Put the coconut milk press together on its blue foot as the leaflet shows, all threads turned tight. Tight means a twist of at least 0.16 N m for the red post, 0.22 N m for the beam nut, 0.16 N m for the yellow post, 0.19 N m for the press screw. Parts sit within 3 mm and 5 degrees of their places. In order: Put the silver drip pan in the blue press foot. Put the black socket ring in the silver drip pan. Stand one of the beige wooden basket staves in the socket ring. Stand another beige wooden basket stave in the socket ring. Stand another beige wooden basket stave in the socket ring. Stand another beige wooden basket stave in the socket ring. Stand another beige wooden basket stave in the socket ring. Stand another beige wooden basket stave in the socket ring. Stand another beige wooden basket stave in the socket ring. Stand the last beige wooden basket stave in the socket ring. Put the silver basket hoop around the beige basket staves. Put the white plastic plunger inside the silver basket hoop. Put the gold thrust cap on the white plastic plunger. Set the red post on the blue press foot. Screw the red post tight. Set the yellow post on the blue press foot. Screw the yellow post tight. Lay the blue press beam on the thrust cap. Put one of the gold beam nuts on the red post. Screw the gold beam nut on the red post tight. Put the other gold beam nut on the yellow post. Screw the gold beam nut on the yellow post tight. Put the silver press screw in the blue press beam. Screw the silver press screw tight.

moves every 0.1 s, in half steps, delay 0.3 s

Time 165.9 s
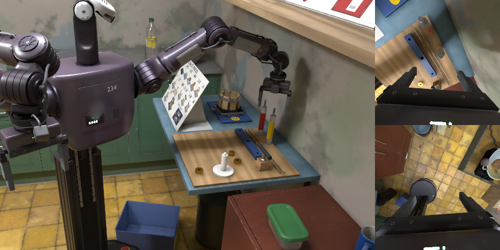C527 R423621411500600500425500434110e358553452 L601659603500600500593500463097e528570574

L423548421500548500500
L416534422500558500500
L412522423500564500500
L410512422500568500500
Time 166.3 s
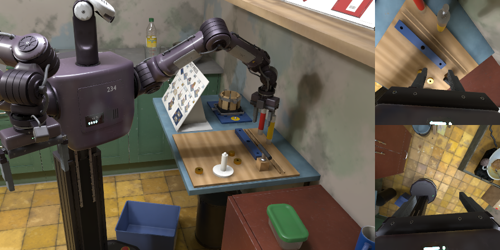C527 R423622411500600500425500434110e358552452 L587671586500600500577500436044e527568553

L409506420500572502500
L411504420500568502500e433500420
L415508425500562500500e429500431
L427510437500552500500e436508443
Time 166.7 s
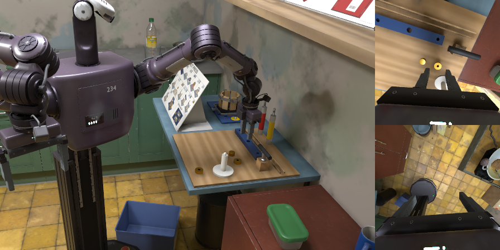C527 R423621411500600500425500434110e358552452 L568676569501600500536500407040e518569529

L441514448500540502500
L463518466500524502500
L483520485498512501500
L493516496498506501500
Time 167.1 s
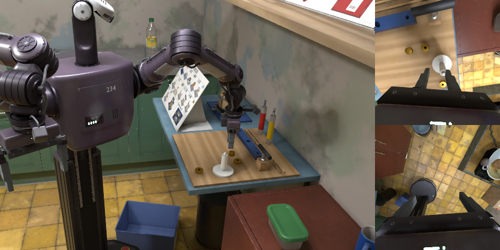C527 R422622411500600500425500434110e358552452 L550678553501600501493501400040e502569513

L496510499
hold
hold
hold
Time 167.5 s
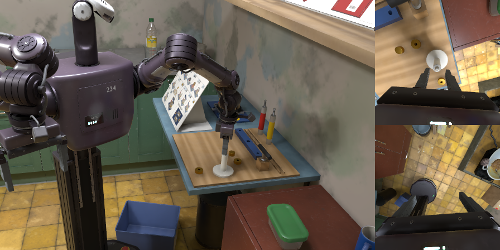C527 R423622411500600500425500434110e358552452 L546682549500600500483500401040e499572509

hold
hold
hold
hold
L500500502
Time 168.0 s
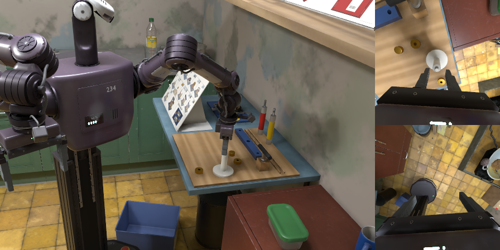C527 R422622411500600500425500434110e358552452 L546682549500600500483500401040e499572508

L501500504
L501500504
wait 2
L501520504
L500540506
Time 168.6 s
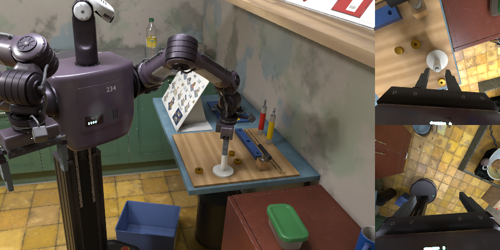C527 R422622411500600500425500434110e358552452 L547682549500600500483500401040e499572509

L501546504
L501540502
L500524502
hold
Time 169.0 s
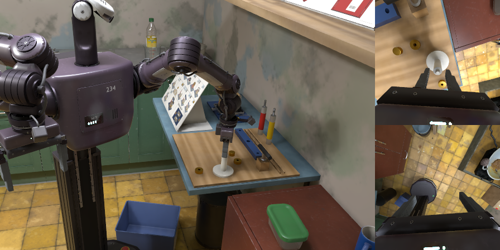C527 R422622411500600500425500434110e358552452 L547687550500600500483500401040e502575508

hold
hold
L498498501500500500460
hold
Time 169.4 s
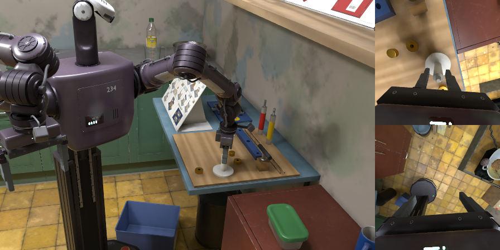C527 R423622411500600500425500434110e358552452 L547693550500600500483500401040e505578508

hold
hold
hold
hold
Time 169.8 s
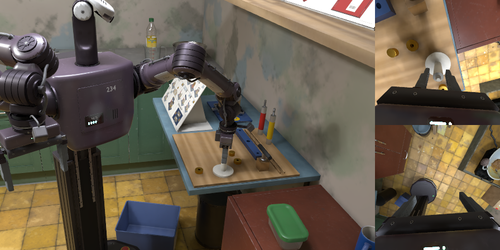C527 R422622411500600500425500434110e358552452 L547693550500600500483500401040e505578508

L500496502
L500480502
L500462502
L498460501
L498466501
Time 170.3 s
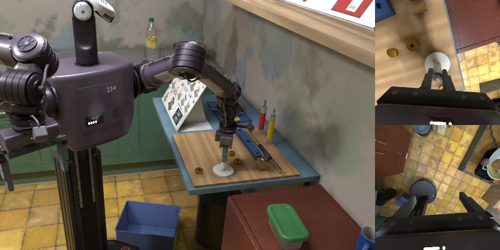C527 R422622411500600500425500434110e358552452 L547692550500600500483500401023e505578508

L500480502
hold
hold
hold
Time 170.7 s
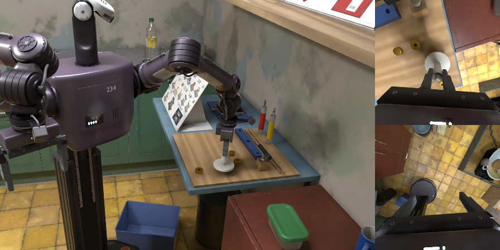C527 R422621411500600500425500434110e358552452 L547685550500600500483500401023e501574508

B500501501
B502505510
B506513525
B509522542
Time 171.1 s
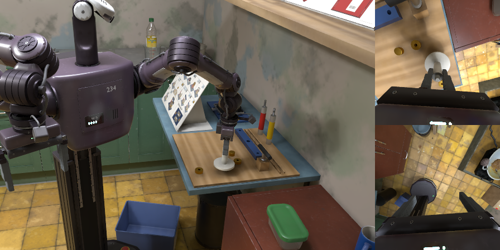C527 R423622411500600500425500434110e358552452 L547684550500600500483500401023e501574508

B511529555
B512532562
B512532562
R490498502 B510529555
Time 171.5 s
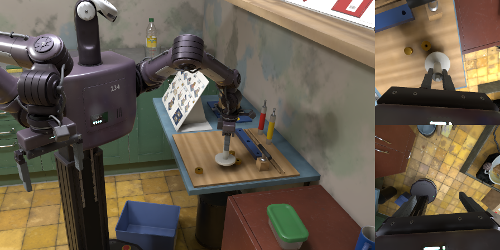C527 R436622413501600501430501428110e370552450 L550683561500600500490500400023e508574517

B508523544
B505514529
B502505512
hold
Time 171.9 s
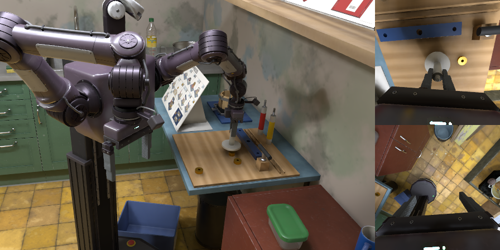C527 R475621427499600500445500417110e400552449 L560685593499600499509499400023e524574541

hold
hold
hold
hold
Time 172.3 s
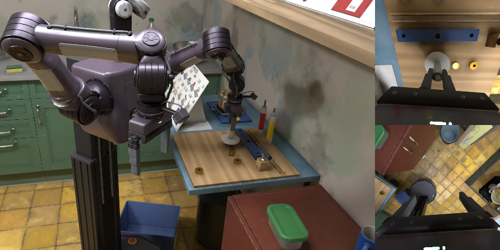C527 R483621431500600500449500414110e409553450 L559684602500600499515499401023e527573548

hold
hold
hold
L497488517
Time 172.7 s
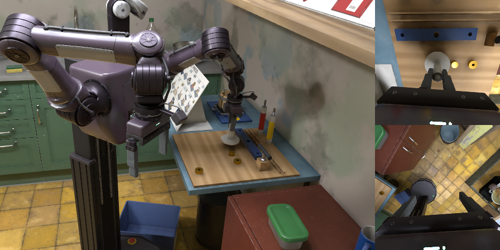C527 R483622431500600500449500414110e409553450 L559684601500600500514500401023e528574548

L498482541
L502490577500502500500
R500498504 L505498606
L504490623500502500500
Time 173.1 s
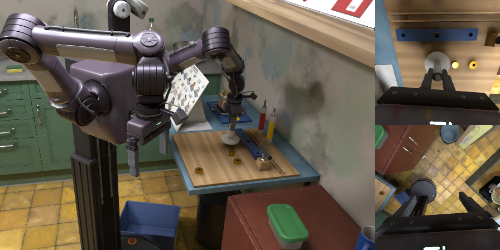C527 R483622431500600500449500414110e409553450 L559683603500600500514500401023e528573548

L506476626
L509462623501502498500e527492597
L509450618501504498500
L509448618
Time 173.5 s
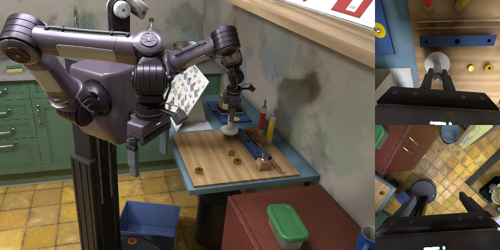C527 R483622431500600500449500414110e409553450 L560681624500600500513500401023e538574563

L511452620
L512458621500502500500
L513462623
L512466625
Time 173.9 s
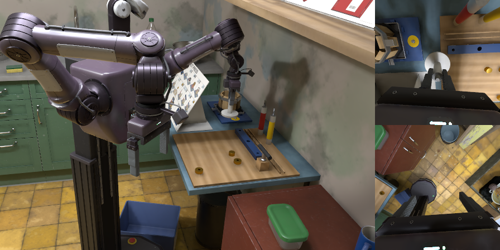C527 R483621431500600500449500414110e409552450 L563672651500600500511500401023e543572585

L511470622501502498500
L512476613
L512484599
L508498566
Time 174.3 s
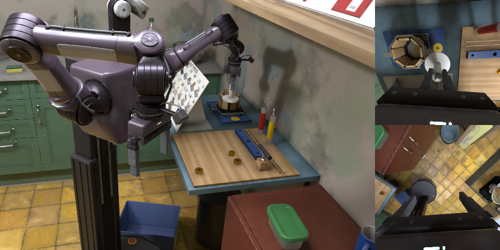C527 R483621431500600500449500414110e409552450 L566664679499600499510499401023e539573611

L502508534
L502506513
L501502506
hold
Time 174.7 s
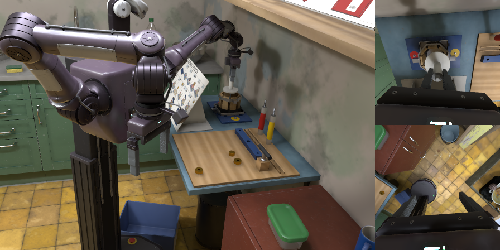C527 R483621432500600500449500414110e409552450 L568662700500600499509499400023e530580634

hold
hold
hold
hold
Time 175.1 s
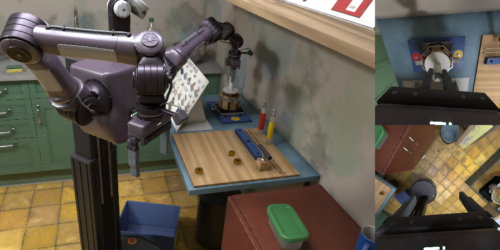C527 R483622431500600500449500414110e409552450 L569663702500600500509500400023e529582637

hold
hold
L497496498
hold
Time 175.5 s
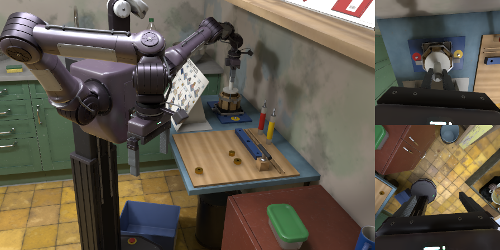C527 R483621431500600500449500414110e409552450 L569663703500600500509500400023e529582637

hold
hold
hold
L497496498
L495496497
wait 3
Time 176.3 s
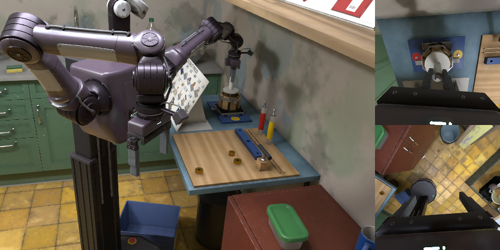C527 R483621431500600500449500414110e409552450 L569663702500600499509499400023e529582637

L497508498
L498520499
L497526501
L497526501
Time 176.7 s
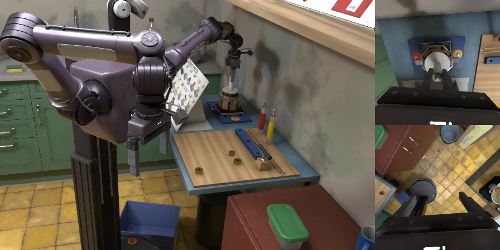C527 R483621431500600500449500414110e409552450 L569663702500600500509500400023e529582636

L497536498
L497548498
L497552498
L498550499
